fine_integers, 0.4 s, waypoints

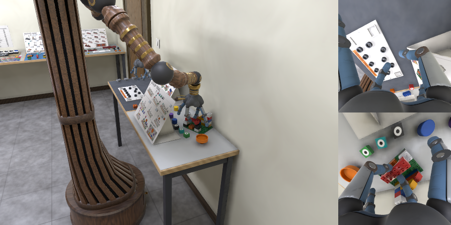R 585 -259 79, -1 0 -100, 90 43 -1, 24, tips 0 -22 178, 117 0 176, 0 22 178, -116 0 177. L 484 552 119, 0 0 -100, 92 38 0, 40, tips 0 30 179, 146 0 157, 0 -30 178, -146 0 157. Base. Camera -114 -1546 864, 34 82 -45, 92 -38 0
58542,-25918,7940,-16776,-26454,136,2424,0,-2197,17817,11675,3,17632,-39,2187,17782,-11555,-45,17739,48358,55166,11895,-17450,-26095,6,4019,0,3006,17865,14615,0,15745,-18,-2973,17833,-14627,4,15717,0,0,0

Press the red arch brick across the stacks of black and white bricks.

58556,-25871,6897,-16771,-26455,137,939,0,836,15736,11638,3,17649,-17,-1922,14603,-11620,-44,17686,48357,55170,11895,-17449,-26094,10,4065,0,2989,17844,14539,0,15789,-18,-3006,17847,-14594,5,15775,-1,-1,3
